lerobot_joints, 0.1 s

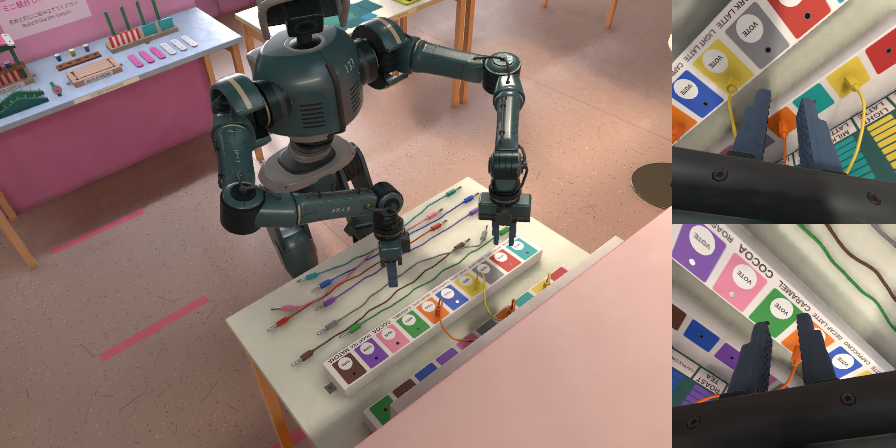R joints 87 29 -102 101 72 -79 22, 474 -107 157, 20 -9 -98, -79 58 -21, 22. L joints 88 30 -99 78 85 -76 -2, 563 160 177, 12 2 -99, 78 62 10, 23. Torso joints 433. Base. Camera 1122 -621 1119, -63 37 -68, 58 81 -9
{"right_j1.pos": 86.7, "right_j2.pos": 28.9, "right_j3.pos": -102.0, "right_j4.pos": 101.3, "right_j5.pos": 71.8, "right_j6.pos": -79.4, "right_j7.pos": 21.9, "right_grip.pos": 20, "left_j1.pos": 88.2, "left_j2.pos": 29.6, "left_j3.pos": -99.1, "left_j4.pos": 78.2, "left_j5.pos": 84.7, "left_j6.pos": -76.3, "left_j7.pos": -2.0, "left_grip.pos": 21, "t1.pos": 433.2, "forward.pos": 0.0, "left.pos": 0.0, "turn_left.pos": 0.0}

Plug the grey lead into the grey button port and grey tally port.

{"right_j1.pos": 88.3, "right_j2.pos": 27.3, "right_j3.pos": -104.9, "right_j4.pos": 101.8, "right_j5.pos": 75.3, "right_j6.pos": -87.3, "right_j7.pos": 16.0, "right_grip.pos": 20, "left_j1.pos": 89.8, "left_j2.pos": 29.4, "left_j3.pos": -101.9, "left_j4.pos": 82.3, "left_j5.pos": 84.9, "left_j6.pos": -85.5, "left_j7.pos": 1.3, "left_grip.pos": 21, "t1.pos": 433.2, "forward.pos": -0.1, "left.pos": 0.1, "turn_left.pos": 0.0}
